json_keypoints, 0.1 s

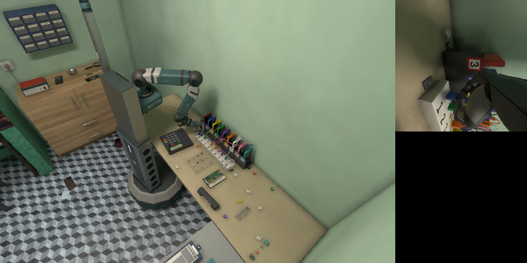R 301 -326 62, -6 -72 -69, 99 -15 7, 0, tips 18 40 104, 20 49 105, 6 45 63. Base. Camera -541 -1028 1249, 51 46 -73, 68 -73 1
{"arm": {"points": [308.0, -239.2, 144.2, 291.0, -324.4, 60.8, 310.7, -327.3, 62.2], "thumb": [17.7, 39.6, 104.4], "index": [19.8, 49.3, 105.4], "middle": [6.5, 44.9, 63.0]}, "base": [0.0, 0.0, 0.000]}

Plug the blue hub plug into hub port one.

{"arm": {"points": [305.1, -243.3, 139.7, 285.0, -322.4, 51.2, 304.6, -326.1, 52.3], "thumb": [20.7, 60.4, 90.3], "index": [24.8, 29.3, 90.4], "middle": [6.4, 44.9, 63.1]}, "base": [0.0, 0.0, 0.001]}
